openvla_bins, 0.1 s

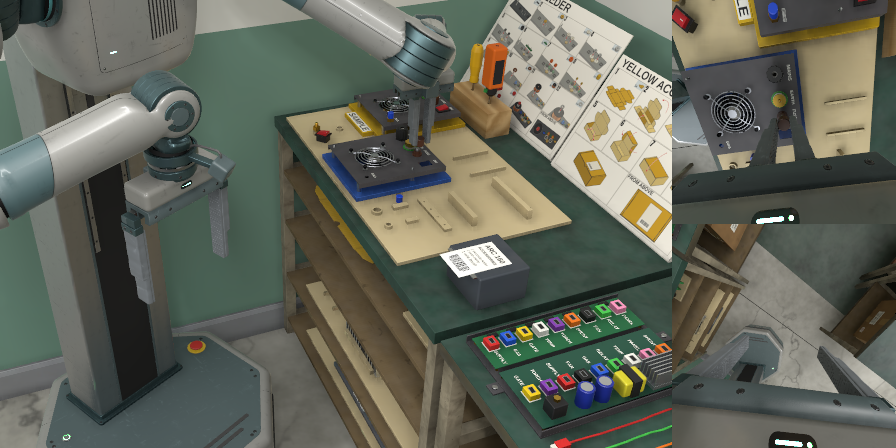R -215 64 1185, -1 82 57, -64 43 -63, 128. L 194 -200 1938, -1 82 57, 93 -20 31, 22. Base. Camera 1027, 1 -82 -57

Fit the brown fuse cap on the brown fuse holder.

128 128 128 128 128 128 255 128 129 129 128 128 128 1 128 128 128
